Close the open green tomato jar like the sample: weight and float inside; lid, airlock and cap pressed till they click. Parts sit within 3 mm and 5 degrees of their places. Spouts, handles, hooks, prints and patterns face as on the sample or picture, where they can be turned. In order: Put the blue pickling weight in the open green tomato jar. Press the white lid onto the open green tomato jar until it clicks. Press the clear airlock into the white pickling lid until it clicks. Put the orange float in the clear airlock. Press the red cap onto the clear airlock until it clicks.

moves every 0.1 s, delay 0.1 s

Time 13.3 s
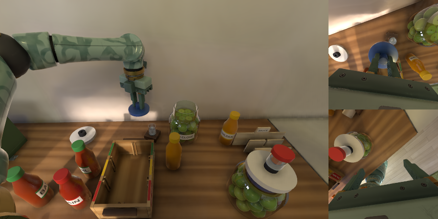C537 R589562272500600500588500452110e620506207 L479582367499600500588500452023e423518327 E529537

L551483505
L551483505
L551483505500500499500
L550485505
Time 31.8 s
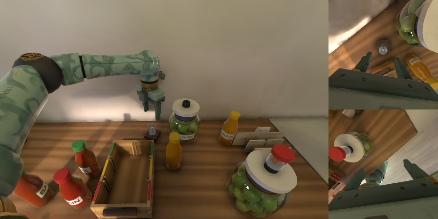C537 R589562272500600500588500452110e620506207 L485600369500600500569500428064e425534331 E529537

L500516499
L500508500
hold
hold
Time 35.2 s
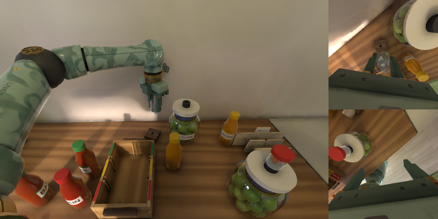C537 R589562272500600500588500452110e620506207 L493583370500600500569500428035e434526332 E529537

L548473504
L548475504
L542480504
L535487503
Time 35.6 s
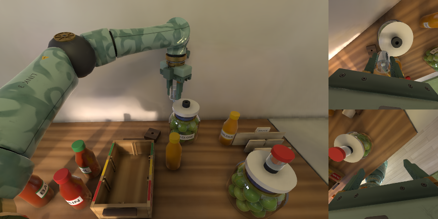C537 R589562272500600500588500452110e620506207 L513571372500600499569500428035e457521330 E529537

L521499502
L509508501
L502507501
hold
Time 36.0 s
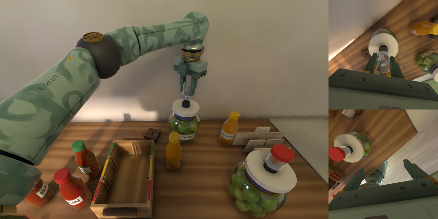C537 R589562272500600500588500452110e620506207 L521571373500600500569500428035e464523329 E529537

hold
L499500499
hold
hold
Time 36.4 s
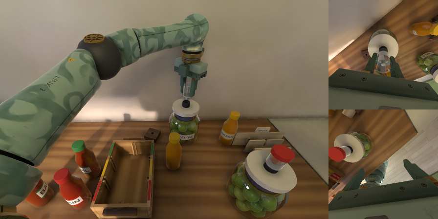C537 R589562272500600500588500452110e620506207 L521571373500600500569500428035e464523329 E529537

L500501499
L500504499
L500507499
L499509499
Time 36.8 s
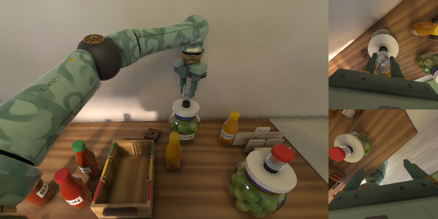C537 R589562272500600500588500452110e620506207 L521573373500600500569500428035e464524330 E529537

L499510499e498501501
L500510500
L500509500
L500509499
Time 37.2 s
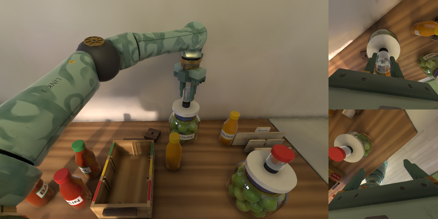C537 R589562272500600500588500452110e620506207 L521577373500600500569500428035e463525330 E529537

L500505499
hold
hold
L499507500
L499513500
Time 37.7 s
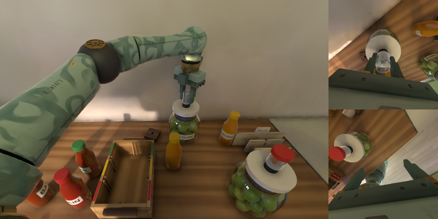C537 R589562272500600500588500452110e620506207 L521579373500600500569500428035e463526330 E529537

L499518500
L500522500
L500522500
hold
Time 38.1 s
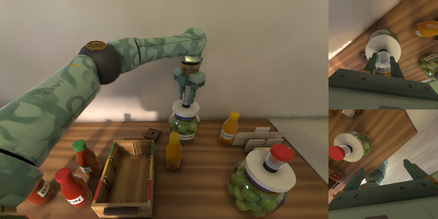C537 R589562273500600500588500452110e621507208 L521580374500600501570500428035e464527331 E529537

hold
L499512500
L499504500
L499500500
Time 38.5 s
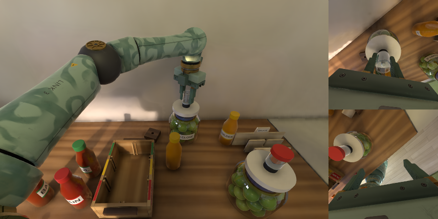C537 R589562272500600500588500452110e620506207 L521579373500600500570500428035e463526330 E529537

L499498500
hold
hold
L500498500500500500523
L500499500
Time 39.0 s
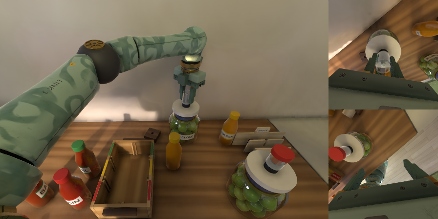C537 R589562272500600500588500452110e620506207 L521579372500600500570500428035e462526330 E529537

hold
hold
L499500499
hold
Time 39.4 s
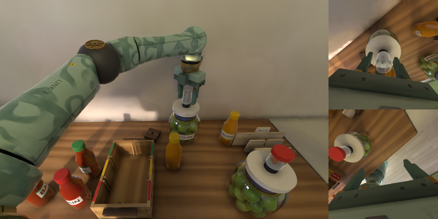C537 R589562272500600500588500452110e620506207 L521579373500600500569500428058e463526330 E529537

hold
hold
L500491500
L500481499
L500473499
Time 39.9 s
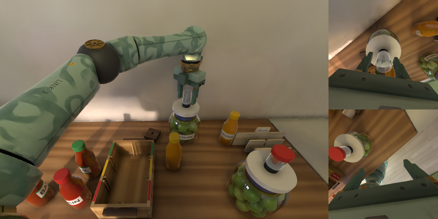C537 R589562272500600500588500452110e620506207 L521577373500600500570500428058e463524330 E529537

L500469499
L500470499
L500476499
L500482500
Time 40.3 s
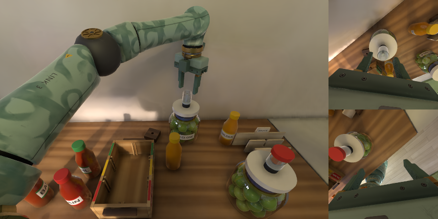C537 R589562272500600500588500452110e620506207 L521564372500600500570500428058e465519328 E529537

L499489500
L499494500
hold
hold
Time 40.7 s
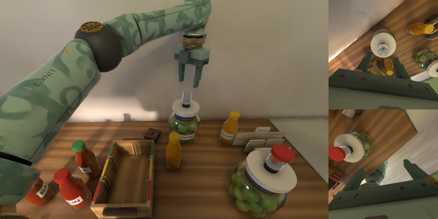C537 R589562272500600500588500452110e620506207 L521560373500600500570500428058e466517327 E529537

L500500499
hold
B492500506
B479499516
L497497497500500500500 B465498527
